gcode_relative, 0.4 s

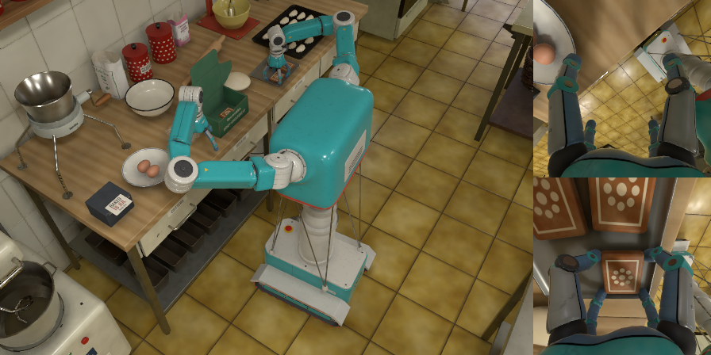R 419 -390 17, 0 1 -100, -68 73 1, 74, tips 0 -44 123, 44 0 123, 0 43 123, -43 0 123. L 397 240 168, 0 0 -100, 0 -100 0, 126, tips 0 73 123, 73 0 123, 0 -73 123, -73 0 123. Base. Camera -467 1211 1446, 33 -56 -76, -87 -49 -3

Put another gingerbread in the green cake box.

T1 G91 G1 X2.1 Y5.9 Z55.2 A0.0 B0.0 C0.0 S58.6
T1 M100 (middle) 0.0 -1.3 -0.3
